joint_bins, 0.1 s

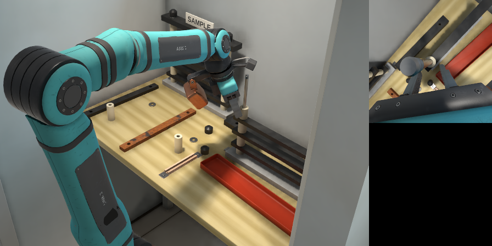R joints -11 -17 125 -17 58 -126, 528 30 183, 29 -20 -93, -58 -81 -1, 45. Camera -393 -704 945, 57 59 -57, 72 -69 0

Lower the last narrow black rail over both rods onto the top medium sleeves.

120 129 128 130 127 130 105
